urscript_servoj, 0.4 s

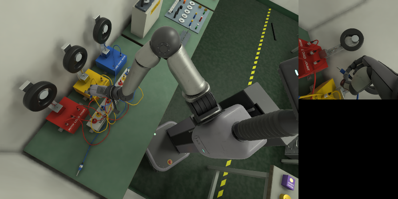R joints 155 41 -27 124 4 57 -34, 443 -461 193, 32 -44 -84, 75 -43 51, 0, tips 15 29 90, 16 45 92, 6 38 53, -9 37 47. Torso joints 814. Base. Camera 428 -128 891, -31 -24 -92, -86 48 17
servoj([2.7046, 0.7221, -0.4792, 2.1680, 0.0760, 0.9891, -0.5978])
rq_move(254)
set_thumb([0.015, 0.029, 0.090])
set_index([0.016, 0.045, 0.092])
set_middle([0.006, 0.038, 0.053])
set_ring([-0.009, 0.037, 0.047])
set_torso([0.814])
set_base([0.000, 0.000, 0.0000])

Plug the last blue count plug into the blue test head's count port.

servoj([2.6830, 0.6559, -0.7933, 2.0860, -0.1799, 0.9437, -0.6261])
rq_move(255)
set_thumb([0.016, 0.037, 0.086])
set_index([0.018, 0.037, 0.087])
set_middle([0.006, 0.038, 0.052])
set_base([0.000, 0.000, 0.0002])
